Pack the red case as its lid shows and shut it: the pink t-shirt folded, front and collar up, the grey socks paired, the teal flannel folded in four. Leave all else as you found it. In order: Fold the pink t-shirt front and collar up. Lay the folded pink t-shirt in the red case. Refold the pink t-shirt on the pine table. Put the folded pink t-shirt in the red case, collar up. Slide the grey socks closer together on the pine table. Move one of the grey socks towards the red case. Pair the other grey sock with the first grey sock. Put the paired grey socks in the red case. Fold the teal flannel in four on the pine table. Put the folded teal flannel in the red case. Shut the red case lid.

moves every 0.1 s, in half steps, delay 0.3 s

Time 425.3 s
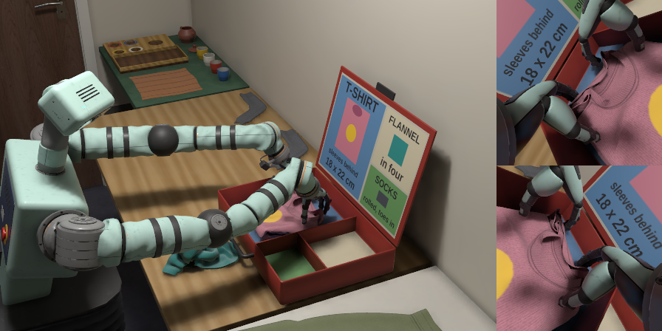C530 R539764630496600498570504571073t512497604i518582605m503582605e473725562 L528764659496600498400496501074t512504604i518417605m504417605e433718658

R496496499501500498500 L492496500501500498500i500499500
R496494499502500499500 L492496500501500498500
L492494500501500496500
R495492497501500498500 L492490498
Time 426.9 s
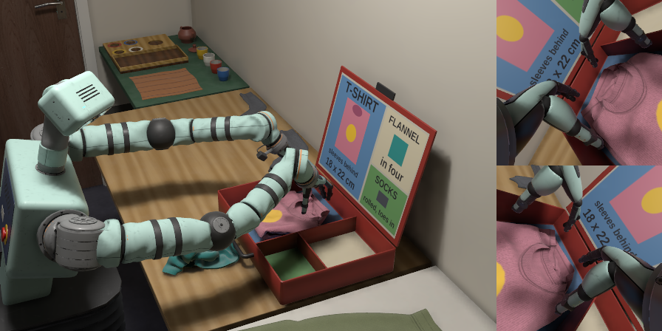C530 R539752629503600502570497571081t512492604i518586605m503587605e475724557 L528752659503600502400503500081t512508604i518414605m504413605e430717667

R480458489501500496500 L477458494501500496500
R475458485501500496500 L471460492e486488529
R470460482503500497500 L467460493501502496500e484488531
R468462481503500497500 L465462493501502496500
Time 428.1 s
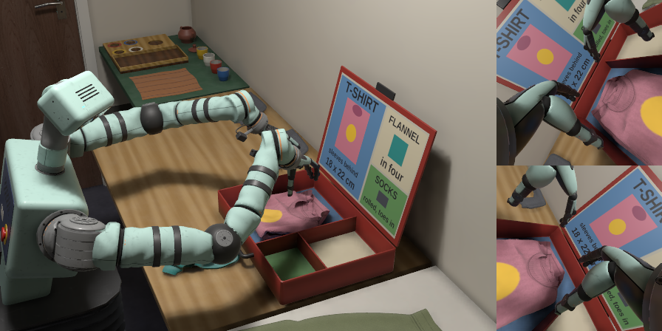C530 R530735624509600504570491571081t512492604i518586605m503587605e478724546 L517735656509599504400509501081t512508604i518414605m504413605e423712681

L499494498
hold
hold
hold
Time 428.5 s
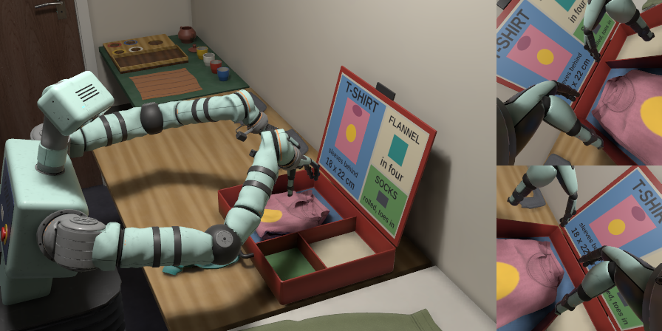C530 R530735624510599504570490571081t512492604i518586605m503587605e478724546 L517734656509600504400509501081t512508604i518414605m504413605e423712681

R496498499499500502500t500506500i500496500m500495500 L496498499t500494500i500507500m500505500
R498500499 L496500499499500502500
R498502499498498501500t500505500i500496500m500495500 L498504499t500494500i500506500m500505500
R496506499497498503500t500505500i500496500m500495500 L499508498499502504500t500495500i500506500m500505500
R496510499497500503500t500506500i500495500m500495500 L499512498t500494500i500506500m500505500
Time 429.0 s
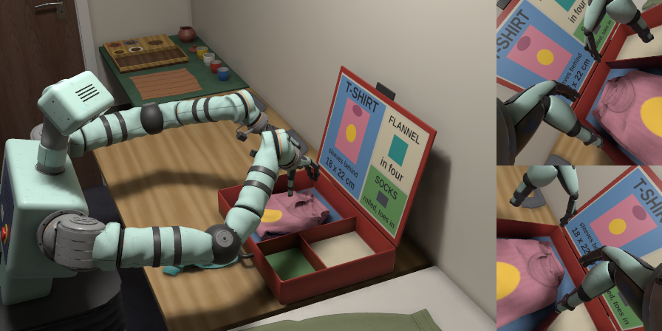C530 R530735624509600504570491571073t513497604i518582605m503583605e478724546 L517735656508600504400508501072t513503604i518420605m504417605e423712681

R496514499497500503500t500506500i500496500m500495500 L499512498499500504500t500494500i500506500m500505500
R496516499499500504500t500506500i500496500m500495500 L499514498498500506500t500494500i500506500m500505500
R496518499499500504500t500505500i500495500m500495500 L499518498t500494500i500506500m500505500
R496520501497500505500t500505500m500495500 L499520498499502504500t500495500i500506500m500505500
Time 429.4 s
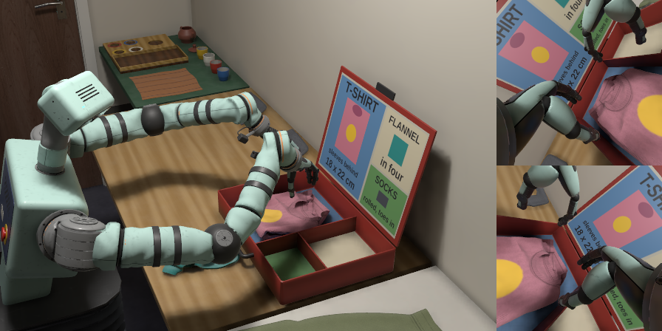C530 R530738624506600502569495572062t513503604i518577605m503577605e477724547 L517738656506600503400506502059t513497604i518426605m504423605e424713680

R496520501497500505500t500505500i500495500m500495500 L499520498498502506500t500495500i500505500m500505500
R496522499497500503500t500504500i500495500m500495500 L501522498498500506500t500495500i500505500m500505500
R496522499497498503500t500504500i500495500m500495500 L499524498500500506500t500496500i500505500m500505500
R496522499497498505500t500504500i500495500m500495500 L499522496498502506500t500496500i500504500m500505500
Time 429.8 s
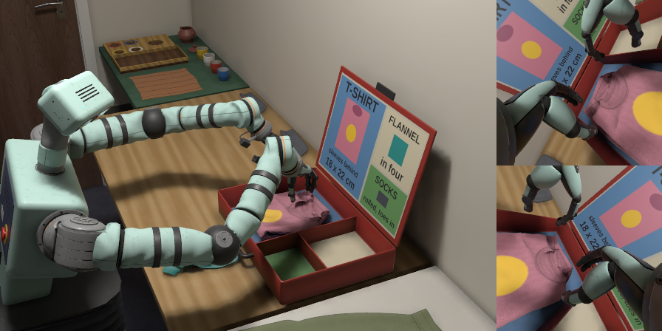C530 R529743624502600500569498572050t513509604i517572605m503571605e477726548 L517743655501600502400501503046t513490604i518434605m504429605e424715678

R496522499497500505500t500504500i500495500m500495500 L499522496499502504500t500496500i500504500m500505500
R494522498497500503500t500504500i500495500m500495500 L499522498499500504500t500496500i500504500m500505500
R494522498497500503500t500504500i500495500m500495500 L499520498498500506500t500496500i500504500m500505500
R496520499497500505500t500504500i500495500m500495500 L499520498498502506500t500496500i500504500m500505500
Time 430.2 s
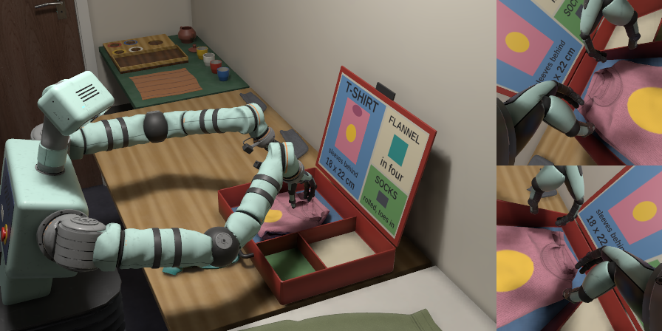C530 R529749624499600497569503572039t513514604i517566605m504565605e476728548 L518749655497600501400497504036t513485604i518439605m504435605e426717676

R498518499t500504500i500495500m500495500 L498518499t500496500i500504500m500505500
R496518499499500502500t500504500i500495500m500495500 L496518499499500502500t500496500i500504500m500505500
R494520498t500504500i500494500m500495500 L496520499t500496500i500504500m500505500
R496520499t500504500i500494500m500495500 L497522497t500496500i500504500m500505500
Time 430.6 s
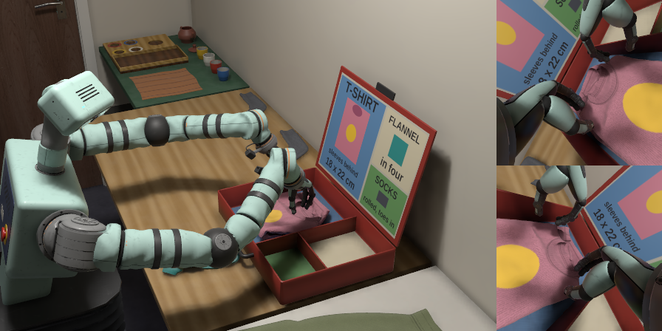C530 R529754624496600495569506572028t513518604i517559605m504559605e476729549 L518754655493600500400493504025t513481604i517444605m504442605e427719674

R496522499t500504500i500494500m500495500 L497522497t500496500i500504500m500505500
R496524499t500504500i500494500m500495500 L496522499t500496500i500504500m500505500
R496522501t500504500i500495500m500495500 L496522499t500495500i500503500m500505500
R496520501t500505500m500497500 L496522499t500495500i500502500
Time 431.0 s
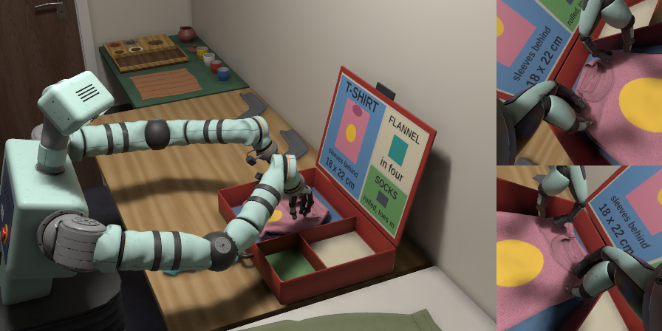C530 R528760624495600495569507572017t513523605i517552606m504552605e475732549 L518760654493600500400493504015t513476604i517449605m504448605e426722673

R496520499t500505500 L496520499t500495500
R497518497i500499500 L497516497t500493498i500505499m500502499
R497514497t501511496i500491497m500495498 L496514499t500498500i500501500m499500500
R496508499t502521491i499484493m500491496 L496508499t500496499i500502499m500502499
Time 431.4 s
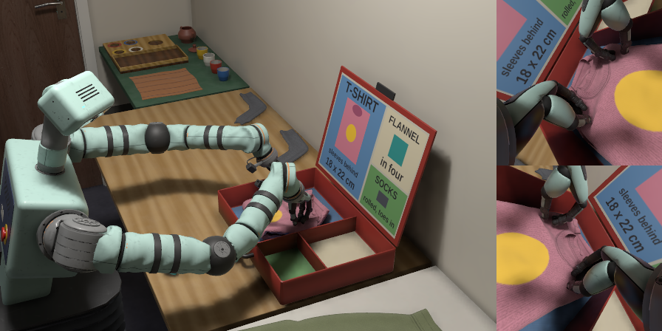C530 R528765624495600495569507572007t513528605i517548606m504548605e474735549 L518765654493600500400493504006t513471605i517452605m504452605e426724673

R496504499t502517492i499486494 L498504499t501493498i500504498m500503499
R498502499t501508497i500492497m500497499 Lt501491497i500505498
R504500501t502504499i501494498m500500501 L500498500t500495498i500503499
R508500502t502502500i500496499m500501501 L504496501t500499500i500502500
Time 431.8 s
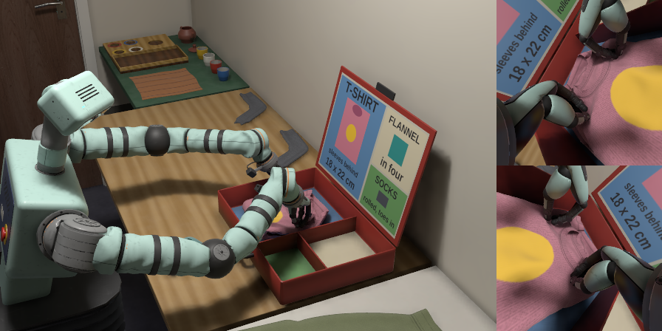C530 R528768624495600495569507572000t512537602i516542604m503541603e474736549 L518768654493600500400493504000t513465603i517455604m504455604e426726672

R511500505t501501500i500497499 L507496504t500501500i500501500m500499500
R514498508t501500500i500499500m500501501 L509498504t500501501m500499501
R516498508t501500500 L509498504t500501500i500499500
R516498508t501499501i500500501m500501501 L511496505t500501500
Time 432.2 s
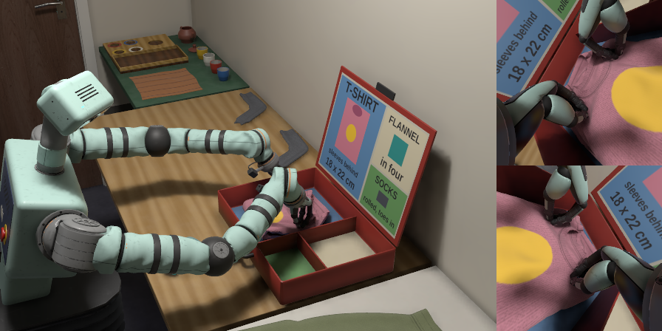C530 R530768625495600495569507572000t512534603i517541604m503542604e474735551 L520768655493600500400493504000t513464603i518456604m504456604e427725670

R514498508i500501501 L509496504t500501500
R513498507 L507496504t500502501
R511498507i501500500m500500501 L507496504
R507496504 L503496503
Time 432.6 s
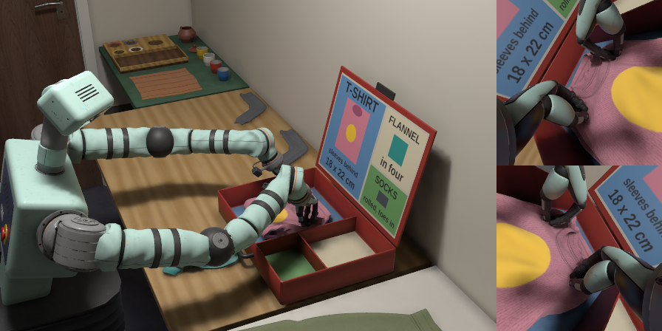C530 R534768627495600495568507573000t512532604i517541605m503543604e473731556 L523768656492600500400492504000t512466603i518455604m504455605e429723666

R504496501i500501500m500499500 L498496499i500499501
R500492500t501502500 L496492499
R496486499i500501500 L496486501
R494480498 L494478500i500501500
